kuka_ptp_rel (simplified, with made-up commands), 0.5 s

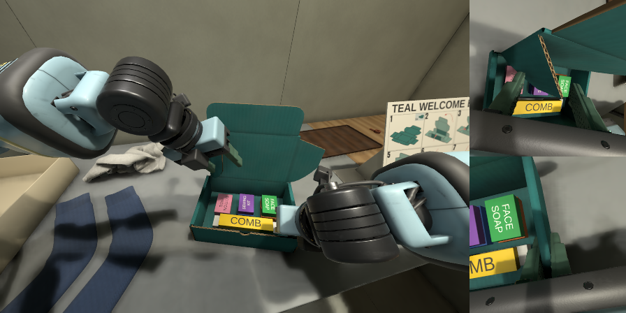R joints 138 33 -102 136 66 -84 104, 441 -104 840, 47 2 -88, 2 -100 -1, 9. L joints 136 41 -83 122 85 -71 87, 497 66 959, 39 -41 -83, -5 -91 42, 61. Torso joints 287. Base. Head 7 39. Camera 235 10 1198, 77 9 -63, 12 -99 0

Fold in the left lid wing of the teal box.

R: GRIP(6.8)
L: PTP_REL {A1 -0.10, A2 -4.96, A3 -3.35, A4 -5.00, A5 -7.63, A6 2.26, A7 -4.43}
L: GRIP(59.9)
